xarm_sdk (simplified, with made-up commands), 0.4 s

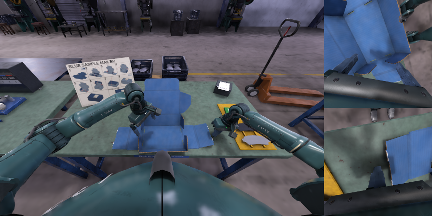R 440 -309 21, 0 18 -98, -2 98 18, 0. L 427 80 131, 2 -11 -99, -82 57 -8, 109. Base. Head 0 46. Camera 110 0 584, 70 0 -72, 0 -100 0
right.set_servo_cartesian([440.1, -308.9, 21.4, 169.6, 0.2, -178.7])
right.set_gripper_position(0)
left.set_servo_cartesian([427.0, 80.1, 130.5, -175.4, -4.3, -125.0])
left.set_gripper_position(846)
base.move(0.0, 0.0, 0.0)
head.move(0.1, 45.9)

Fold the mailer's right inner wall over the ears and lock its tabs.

right.set_servo_cartesian([440.2, -308.9, 21.5, 169.7, 0.2, -178.8])
left.set_servo_cartesian([431.1, 100.8, 130.1, -177.8, -2.6, -106.9])
base.move(0.0, -0.1, 0.0)
